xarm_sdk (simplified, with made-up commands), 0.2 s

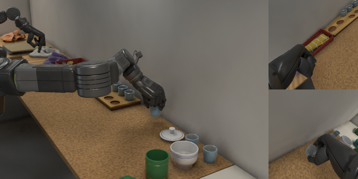R 540 -454 74, 25 8 -96, 30 -95 0, 23, tips 15 20 124, 14 72 125, 7 45 63, -10 41 56, -22 41 51. L 539 354 153, -5 -9 -99, -90 44 0, 0, tips 21 -44 81, 17 -48 125, 6 -43 74, -10 -40 66, -22 -39 60. Base. Camera -392 -1237 602, 68 65 -35, 69 -72 0
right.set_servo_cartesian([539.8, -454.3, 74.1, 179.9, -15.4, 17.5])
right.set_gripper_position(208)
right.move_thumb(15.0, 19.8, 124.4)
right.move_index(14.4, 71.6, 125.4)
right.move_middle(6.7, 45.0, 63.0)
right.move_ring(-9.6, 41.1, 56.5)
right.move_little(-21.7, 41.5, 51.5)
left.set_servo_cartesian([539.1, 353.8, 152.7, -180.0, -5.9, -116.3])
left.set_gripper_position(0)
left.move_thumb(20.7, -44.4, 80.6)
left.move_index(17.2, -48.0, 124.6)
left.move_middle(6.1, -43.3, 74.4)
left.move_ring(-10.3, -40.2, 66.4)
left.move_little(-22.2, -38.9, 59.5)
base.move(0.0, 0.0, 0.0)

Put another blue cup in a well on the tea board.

right.set_servo_cartesian([536.7, -412.2, 79.7, 179.9, -15.3, 17.5])
right.set_gripper_position(73)
right.move_thumb(15.8, 32.3, 122.2)
right.move_index(16.2, 59.0, 122.6)
right.move_middle(6.7, 44.5, 63.3)
right.move_ring(-10.6, 43.0, 55.7)
right.move_little(-21.2, 40.8, 51.8)
left.set_servo_cartesian([539.4, 354.0, 152.4, -180.0, -6.0, -116.3])
left.move_thumb(20.7, -44.5, 80.6)
left.move_index(17.3, -48.3, 124.2)
left.move_ring(-10.3, -40.2, 66.3)
left.move_little(-22.1, -38.9, 59.5)
